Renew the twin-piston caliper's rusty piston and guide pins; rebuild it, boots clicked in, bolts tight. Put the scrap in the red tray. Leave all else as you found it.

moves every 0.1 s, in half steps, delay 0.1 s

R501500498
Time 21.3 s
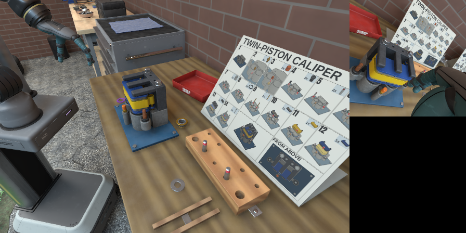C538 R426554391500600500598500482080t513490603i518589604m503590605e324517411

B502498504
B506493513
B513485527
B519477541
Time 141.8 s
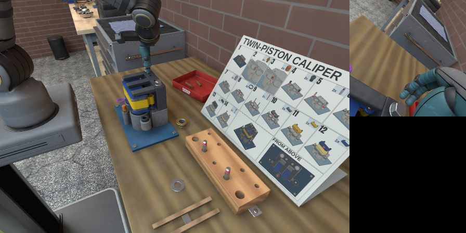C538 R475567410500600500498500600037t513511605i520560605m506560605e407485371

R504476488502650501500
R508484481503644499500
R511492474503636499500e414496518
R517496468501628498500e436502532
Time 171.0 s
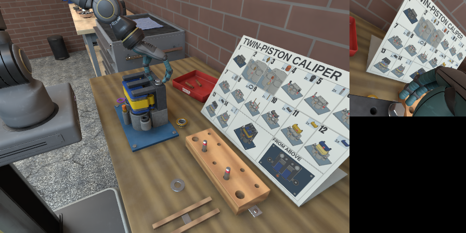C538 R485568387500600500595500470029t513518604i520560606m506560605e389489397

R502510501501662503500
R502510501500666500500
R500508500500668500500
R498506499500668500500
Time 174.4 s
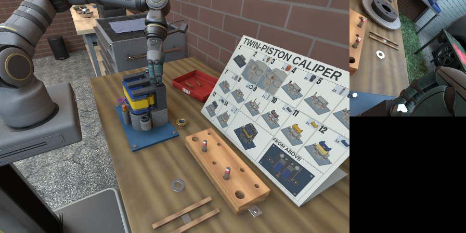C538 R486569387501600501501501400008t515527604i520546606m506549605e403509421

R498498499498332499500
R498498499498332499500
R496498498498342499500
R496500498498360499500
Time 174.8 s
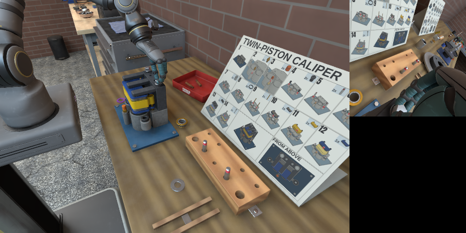C538 R486569387500600501577500436008t515527604i520546606m506549605e390492402

R496502498500378500500e508436326
R496510498499390502500
R498514499499398502500
R497514496497404501500
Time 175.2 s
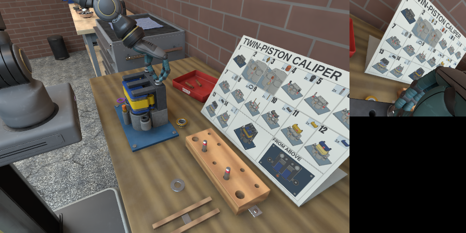C538 R486567387501600501600500496002t513531603i519544605m506548605e391483378

R497514496497406501500
R497514496497392501500
R499514497500370500500
R499514497500350500500
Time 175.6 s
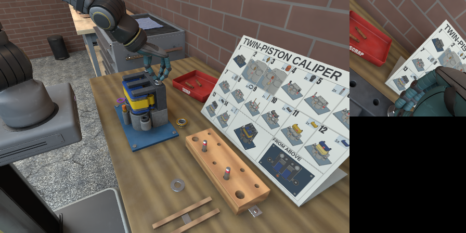C538 R486567387500600499589500545002t513531603i520544605m506549605e397483370

R500512496503338499500e613532419
R500512496503334499500e623546416
R500512496502334501500
R501512494500334500500
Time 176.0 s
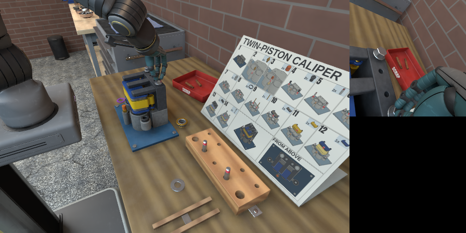C538 R485567387500600500528500596002t512531603i519543605m506548605e413488359

R503512495500334500500
R503514495500334500500
R503514495500334500500
R504514497500334500500
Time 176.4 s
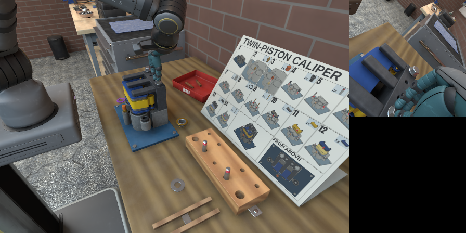C538 R485567387501600500445500584002t512531603i519543605m506548605e430499355

R504514497499336502500
R504514497499368502500
R505512498499416502500
hold
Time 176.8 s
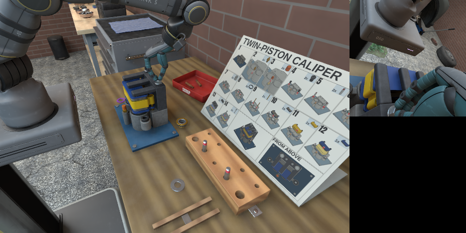C538 R485567387501600500402501519002t512530603i519543604m506548605e439506361

hold
hold
hold
Rt502512496
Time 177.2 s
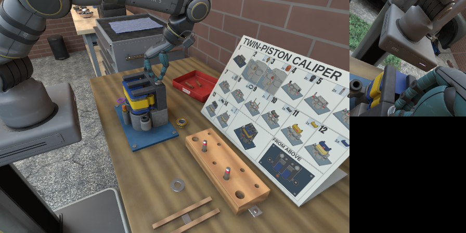C538 R485567387500600500400500508002t512531603i519543604m506548605e440507362

Rt502509497i499497498m499495497
Rt501499500i500507500m499503499
Rt501490501i501515501m500510500
R502512501t501487502i501516501m500512501
Rt501484503i501516501m500511501
Rt500483503i500507500m500505500
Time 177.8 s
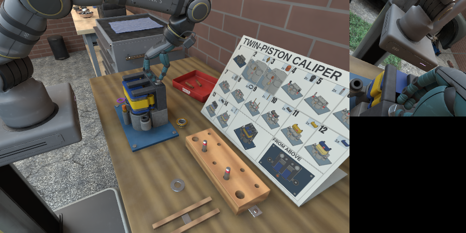C538 R485568387501600500400501508015t513530602i520557605m505558605e440507362

Rt500482503i500502500m500501500
hold
R501500498500534500500t500500501
R500500500500580500500t500505500i500499500
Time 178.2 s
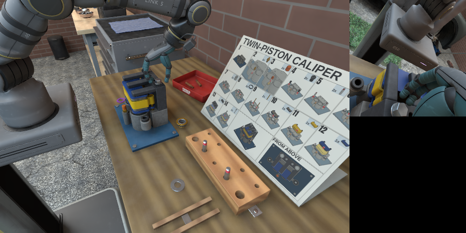C538 R486569387500600500400500508035t513513605i520561605m505560605e440507361

R501500498500624500500
R501498498502650501500
R501498498502660501500
R500498500502664501500
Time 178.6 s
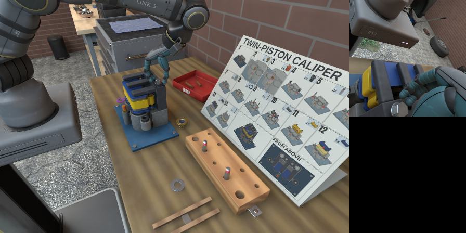C538 R485569387501600500422501562030t513518605i520560605m505560605e433501356

R500498500502666501500
R500498500502666501500
R501500498502666501500
R502500496502666501500
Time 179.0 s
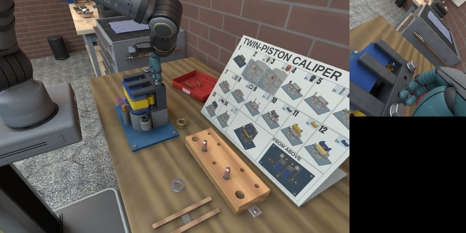C538 R485569387500600500496500600029t513518605i520560605m505560605e416489358

R502502496500666500500
R501500494500664500500
R500500496500650500500
R499500497501630498500
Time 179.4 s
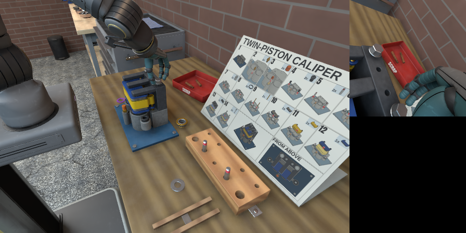C538 R485569387499600499573501568029t513518605i520560605m505560605e399483369

R503498499502610496500e447498553
R504494502502602496500
R505494503502604496500e466514608
R504498502501610498500
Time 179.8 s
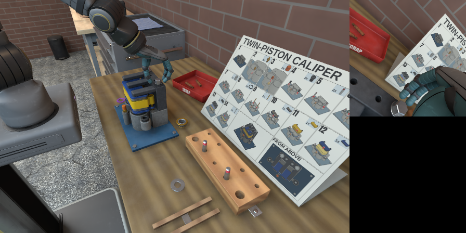C538 R485569387500600500599500515029t513518605i520560605m505560605e391483378

R502504501500620500500
R503510499501636503500
R501512498501650503500
R500510500501660503500e549638668
